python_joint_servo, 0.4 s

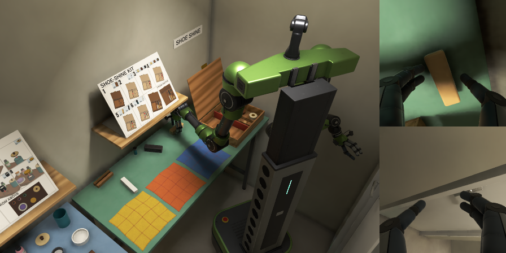R joints 99 -26 126 -28 -77 83, -139 -487 977, -94 -16 -29, -32 27 91, 66, tips 0 -42 145, 12 41 147, -12 41 146. L joints 14 9 91 6 -58 167, 588 343 874, 4 4 -100, 100 6 4, 68, tips 0 43 145, 12 -43 146, -12 -43 147. Torso joints 693. Base. Camera -888 858 2240, 70 -29 -66, -38 -92 0
right.servo_j([1.723, -0.450, 2.200, -0.497, -1.349, 1.447])
right.gripper.move(0.066)
right.move_thumb(0.000, -0.042, 0.145)
right.move_index(0.012, 0.041, 0.147)
right.move_middle(-0.012, 0.041, 0.146)
left.servo_j([0.248, 0.163, 1.586, 0.112, -1.019, 2.919])
left.gripper.move(0.068)
left.move_thumb(0.000, 0.043, 0.145)
left.move_index(0.012, -0.043, 0.146)
left.move_middle(-0.012, -0.043, 0.147)
torso.move(0.693)
base.move(0.000, 0.000, 0.000)

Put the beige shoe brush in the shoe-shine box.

right.servo_j([1.725, -0.450, 2.200, -0.496, -1.348, 1.446])
right.move_thumb(0.000, -0.043, 0.145)
left.servo_j([0.252, 0.186, 1.560, 0.116, -1.053, 2.919])
left.gripper.move(0.070)
left.move_thumb(0.000, 0.045, 0.145)
left.move_index(0.012, -0.043, 0.147)
